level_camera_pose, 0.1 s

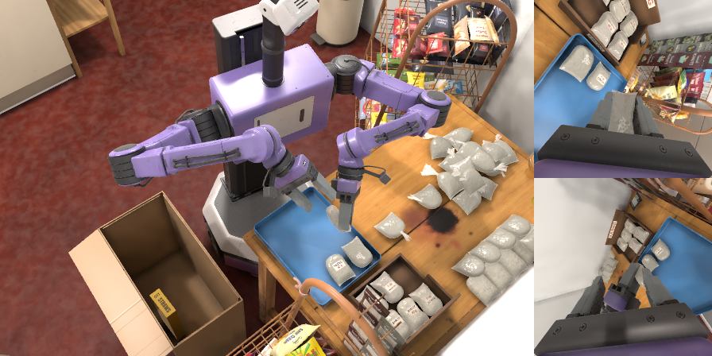R 137 1115 642, 69 64 -35, -68 73 -1, 66. L 217 1237 641, -7 70 -71, -31 -69 -65, 36. Base. Camera 2178, 1 85 53, 100 -1 0
R534779410569564465432573499066 L554809410493570429469431435036 B500500500

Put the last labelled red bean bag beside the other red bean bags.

R536781413577557470444582512066 L557804410482562424485422439035
